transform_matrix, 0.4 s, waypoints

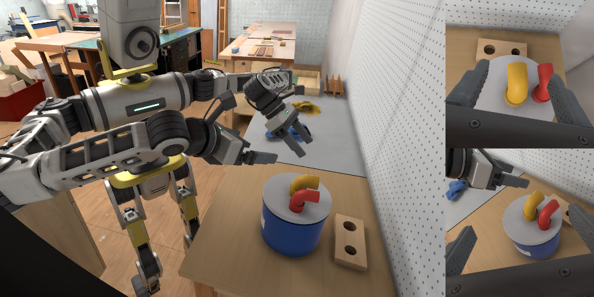R 449 116 436, -3 89 -46, 100 3 0, 110. L 436 324 350, 67 32 -67, 44 -90 1, 70. Base. Camera 789 -189 732, -69 46 -56, 56 83 -1
right matrix: -0.017 0.999 -0.029 0.449 0.458 0.033 0.888 0.116 0.889 0.002 -0.458 0.436; gripper: 0.110
left matrix: 0.599 0.442 0.668 0.436 0.306 -0.897 0.320 0.324 0.740 0.012 -0.672 0.350; gripper: 0.070
base: 0.000 0.000 0.000

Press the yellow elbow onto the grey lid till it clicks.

right matrix: -0.017 0.999 -0.028 0.449 0.458 0.033 0.888 0.116 0.889 0.002 -0.459 0.436
left matrix: 0.605 0.426 0.673 0.436 0.295 -0.905 0.308 0.329 0.740 0.012 -0.673 0.366
